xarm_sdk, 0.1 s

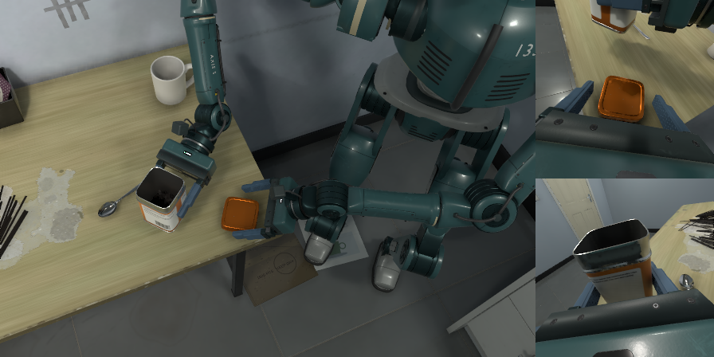R 447 -458 103, 97 -8 -24, -9 -100 0, 73. L 365 -316 29, 19 -81 -56, -97 -22 0, 104. Camera 847 -150 1054, -49 -12 -86, -36 93 7
right.set_servo_cartesian([446.5, -457.8, 103.1, -179.6, -76.3, -5.3])
right.set_gripper_position(567)
left.set_servo_cartesian([365.3, -316.2, 28.6, -179.7, -56.0, -77.3])
left.set_gripper_position(800)

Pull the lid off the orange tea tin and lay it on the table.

right.set_servo_cartesian([446.4, -457.6, 103.8, -179.7, -76.4, -5.3])
right.set_gripper_position(493)
left.set_servo_cartesian([362.7, -302.8, 58.6, -179.7, -56.0, -77.3])
